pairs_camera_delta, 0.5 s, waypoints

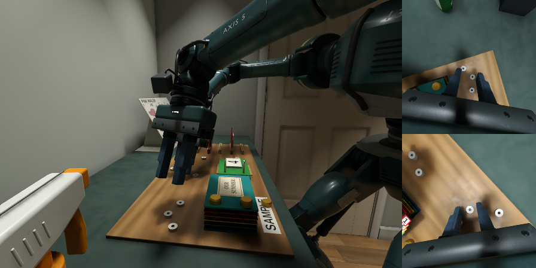R -55 100 537, -23 97 -10, -79 -12 60, 31. L -54 71 326, -23 97 -10, -79 -12 60, 32. Base. Camera 887, 0 -98 -21

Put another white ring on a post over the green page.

R: position x=+0 y=+10 z=+2 rotation rx=+0.0 ry=+0.0 rz=+0.1 | L: position x=+0 y=+0 z=+0 | base forward=+0 left=+0 turn_left=+0.0
